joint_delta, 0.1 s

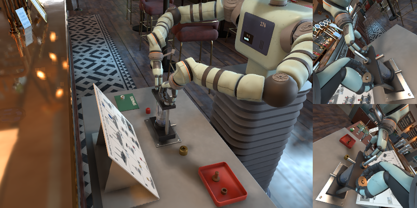R joints 68 48 -70 96 102 -57 1, 481 -65 211, 0 -1 -100, 32 95 -1, 22, tips 14 22 104, 20 57 105, 5 57 104. L joints 67 48 -69 98 96 -56 10, 480 61 211, 0 1 -100, -40 92 1, 22, tips 13 -23 104, 20 -58 105, 5 -57 105. Torso joints 351. Base. Camera 783 818 750, -26 -78 -56, -95 31 1

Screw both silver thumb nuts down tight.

R514517461593244490956485t502519494i498490497m500493497 L498447540373755369135485t502484495i499509498m500510496 B500500500
